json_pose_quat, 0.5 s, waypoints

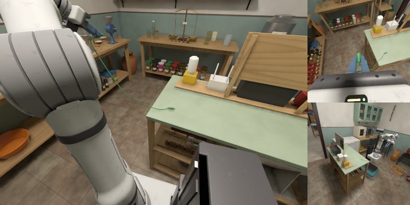R 331 -428 1263, -23 -71 -66, -95 32 -2, 12. Base. Head -75 40. Camera -55 68 1369, 20 -74 -64, -97 -26 0
{"arm": {"position": [0.331, -0.428, 1.263], "rotation": [0.327, 0.527, -0.744, 0.247], "gripper": 0.012}, "base": [0.000, 0.000, 0.000], "head": [-1.308, 0.700]}

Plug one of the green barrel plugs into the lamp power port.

{"arm": {"position": [0.330, -0.428, 1.263], "gripper": 0.000}, "base": [0.057, -0.002, -0.084], "head": [-1.305, 0.699]}
